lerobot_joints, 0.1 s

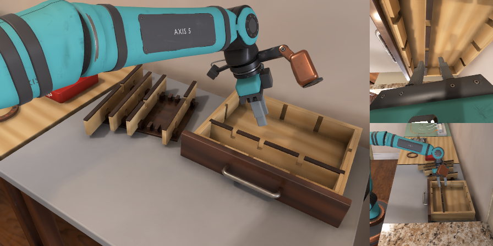R joints 20 3 99 -24 67 69, 667 -307 134, 6 -42 -90, 99 16 0, 36. Camera 18 -369 588, 73 29 -62, 40 -92 4
{"j1.pos": 19.8, "j2.pos": 3.4, "j3.pos": 98.8, "j4.pos": -24.1, "j5.pos": 66.9, "j6.pos": 68.7, "grip.pos": 33}

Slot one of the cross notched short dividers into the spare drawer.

{"j1.pos": 15.8, "j2.pos": 0.2, "j3.pos": 101.9, "j4.pos": -19.2, "j5.pos": 59.9, "j6.pos": 48.7, "grip.pos": 33}
